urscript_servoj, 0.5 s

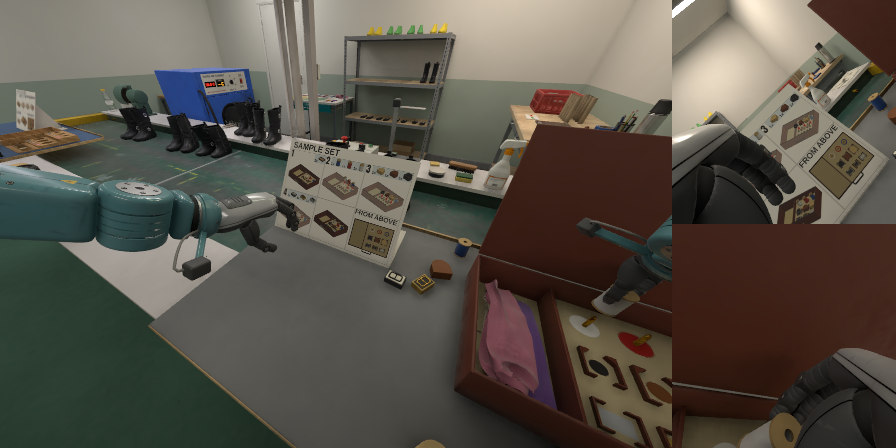R joints 89 89 -78 123 52 -99 96, 408 -509 145, 2 -5 -100, 40 -92 5, 26, tips 16 28 124, 22 68 125, 4 69 125. L joints 143 47 -140 127 24 -18 92, 500 108 204, 31 -28 -91, -66 62 -42, 41, tips 15 -19 124, 21 -75 125, 4 -75 125. Torso joints 292. Base. Head 0 37. Camera 161 0 490, 80 0 -60, 0 -100 0
servoj([1.5613, 1.5582, -1.3689, 2.1536, 0.9045, -1.7248, 1.6821]) # right
rq_move(187) # right
set_thumb([0.016, 0.028, 0.124]) # right
set_index([0.022, 0.068, 0.125]) # right
set_middle([0.004, 0.069, 0.125]) # right
servoj([2.4876, 0.8237, -2.4452, 2.2141, 0.4140, -0.3086, 1.6001]) # left
rq_move(145) # left
set_thumb([0.015, -0.019, 0.124]) # left
set_index([0.021, -0.075, 0.125]) # left
set_middle([0.004, -0.075, 0.125]) # left
set_torso([0.292])
set_base([0.000, 0.000, 0.0000])
set_head([0.0015, 0.6486])

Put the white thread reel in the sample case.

servoj([1.5462, 1.5599, -1.3764, 2.1247, 0.8940, -1.7067, 1.6841]) # right
rq_move(225) # right
set_thumb([0.016, 0.041, 0.120]) # right
set_index([0.020, 0.060, 0.123]) # right
set_middle([0.004, 0.064, 0.124]) # right
set_thumb([0.016, -0.019, 0.124]) # left
set_base([0.000, 0.000, 0.0005])
set_head([0.0029, 0.6482])
